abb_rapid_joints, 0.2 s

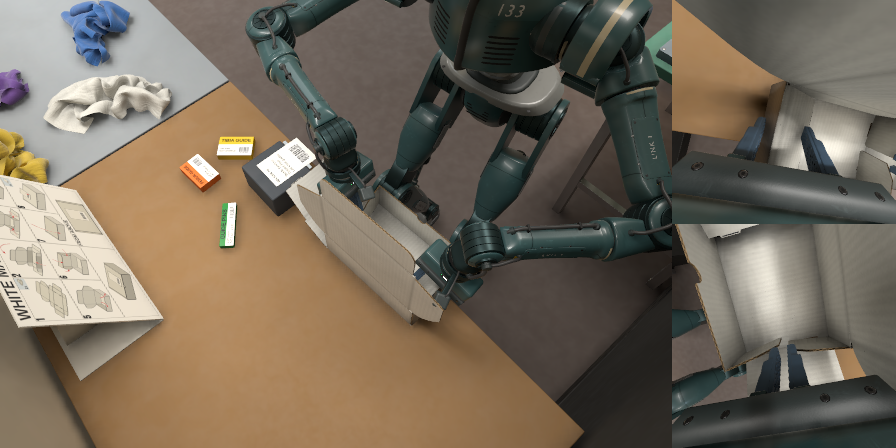R joints 78 24 -86 94 82 -80 -15, 459 -22 72, 2 18 -98, 100 -9 0, 11. L joints 55 49 -60 101 70 -76 42, 505 195 52, 23 -26 -94, -9 -97 25, 50. Torso joints 361. Base. Camera 856 346 1001, -33 -35 -88, -65 76 -7
T_ROB_R: MoveAbsJ [78.3,23.8,-85.9,94.4,81.9,-79.8,-14.9], vmax, fine, tool0;
T_ROB_R: g_MoveTo 11.3;
T_ROB_L: MoveAbsJ [55.2,48.5,-60.2,101.1,69.6,-76.0,42.0], vmax, fine, tool0;
T_ROB_L: g_MoveTo 50.5;
Set_torso [361.5];
Set_base [0.0,0.0,0.0];

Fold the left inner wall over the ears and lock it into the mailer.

T_ROB_R: MoveAbsJ [78.0,23.5,-86.4,93.9,81.7,-79.7,-15.1], vmax, fine, tool0;
T_ROB_R: g_MoveTo 12.5;
T_ROB_L: MoveAbsJ [58.1,43.8,-66.5,101.4,56.8,-83.0,47.5], vmax, fine, tool0;
T_ROB_L: g_MoveTo 45.3;
Set_base [0.0,0.1,0.0];
